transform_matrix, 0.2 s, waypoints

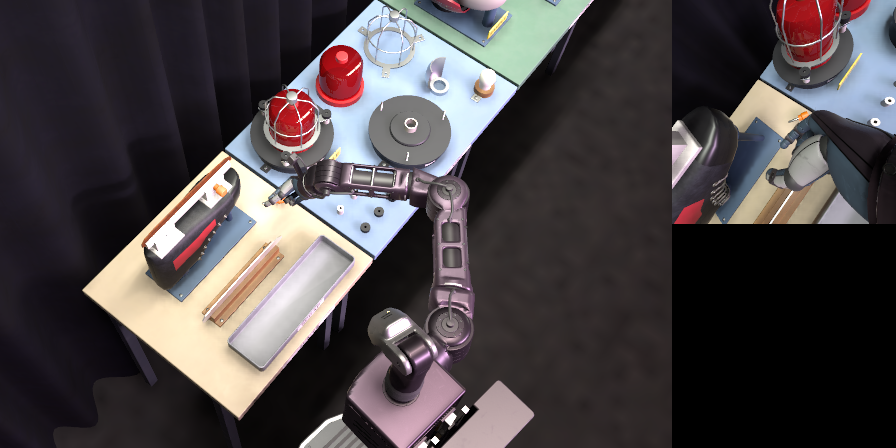R 609 -177 167, 31 80 -52, 42 -60 -68, 19, tips 13 17 104, 12 62 105, 5 36 62, -9 33 55, -18 32 50. Base. Camera -134 424 1922, 30 -34 -89, -69 -72 4
matrix: 0.850 0.424 0.312 0.609 0.008 -0.603 0.798 -0.177 0.527 -0.676 -0.516 0.167; gripper: 0.019; thumb: 0.013 0.017 0.104; index: 0.012 0.062 0.105; middle: 0.005 0.036 0.062; ring: -0.009 0.033 0.055; little: -0.018 0.032 0.050
base: 0.000 0.000 0.000

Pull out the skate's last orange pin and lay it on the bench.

matrix: 0.883 0.296 0.363 0.609 -0.147 -0.561 0.815 -0.154 0.445 -0.773 -0.452 0.193; thumb: 0.012 0.017 0.104
